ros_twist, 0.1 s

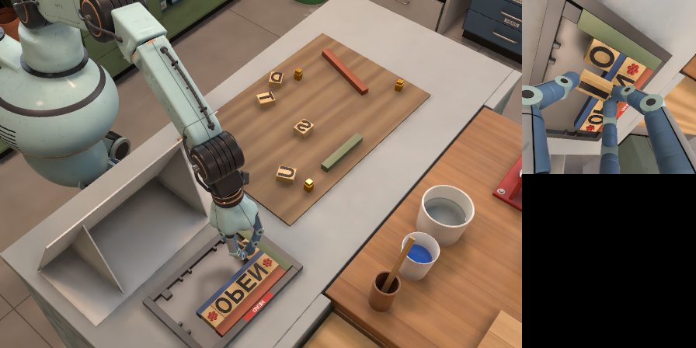R -175 -713 80, -2 -23 -97, -9 -97 23, 30, tips 0 -47 147, 9 6 148, -9 6 148. Base. Camera -648 -1108 1116, 49 37 -79, 61 -80 1

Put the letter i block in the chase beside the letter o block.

twist: {linear: {x: -0.014, y: 0.020, z: -0.065}, angular: {x: -0.02, y: -0.12, z: 0.04}}
gripper: {position: 0.015}
thumb: {thumb_x: 0.000, thumb_y: 0.000, thumb_z: 0.000}
index: {index_x: 0.000, index_y: 0.000, index_z: 0.000}
middle: {middle_x: 0.000, middle_y: 0.000, middle_z: 0.000}
cmd_vel: {linear: {x: -0.003, y: 0.001}, angular: {z: 0.00}}
